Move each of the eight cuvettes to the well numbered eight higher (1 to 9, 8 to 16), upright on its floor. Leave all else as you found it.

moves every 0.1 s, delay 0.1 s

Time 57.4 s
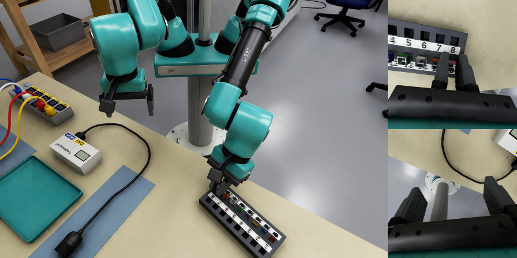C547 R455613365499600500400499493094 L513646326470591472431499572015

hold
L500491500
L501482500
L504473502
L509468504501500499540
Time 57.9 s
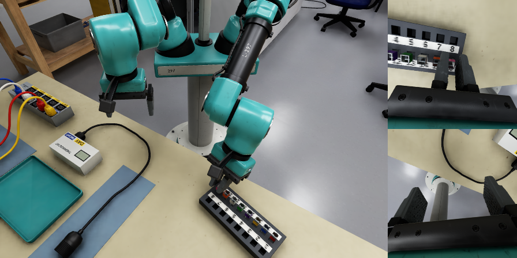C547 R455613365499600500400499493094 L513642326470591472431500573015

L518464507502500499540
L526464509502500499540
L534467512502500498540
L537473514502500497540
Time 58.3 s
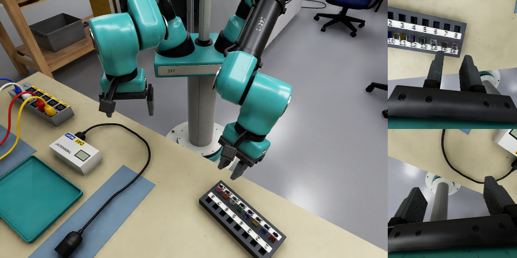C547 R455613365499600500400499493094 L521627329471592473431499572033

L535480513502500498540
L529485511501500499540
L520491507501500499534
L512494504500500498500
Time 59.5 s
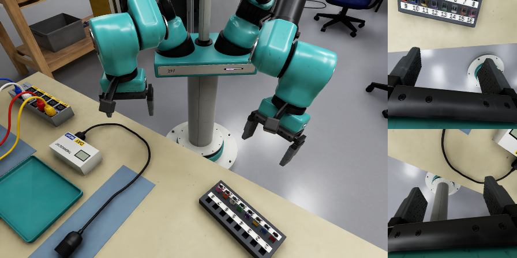C547 R455613365499600500400499493094 L539616335475594475431501572094

hold
hold
hold
hold
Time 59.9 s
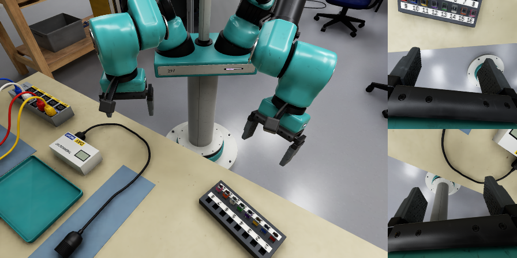C547 R455613365499600500400499493094 L539616335475594475431501572094

done
